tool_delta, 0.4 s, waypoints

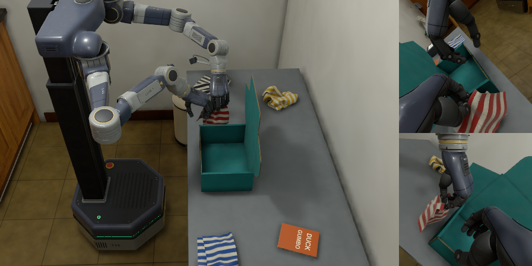R -11 1042 1204, 0 100 0, 98 0 20, 35, tips 15 22 124, 21 71 125, 4 71 125, -13 72 122, -27 74 110. L 58 1084 1299, 0 100 0, -2 0 100, 0, tips 13 -47 121, 23 -57 126, 3 -57 126, -13 -49 122, -28 -52 109. Base. Camera 2044, 0 69 72, 100 0 0

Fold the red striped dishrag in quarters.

R500500500500500500501t500500500i500500500m500500500r500500500l500500500 L500496502500500500500t506471483i497524489m502512494r500500500l500500500 B500500500
